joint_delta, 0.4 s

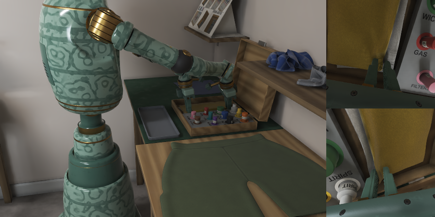R joints 65 11 -67 37 81 -68 -128, 643 -157 36, 26 16 -95, 16 96 21, 13. L joints 60 -12 -85 57 75 -93 89, 446 -118 36, 14 -3 -99, -17 -99 1, 13. Torso joints 386. Base. Camera -202 -1395 630, 35 86 -38, 93 -38 -1

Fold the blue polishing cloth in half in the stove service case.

R508545473569524481537500 L509482504498506483516500
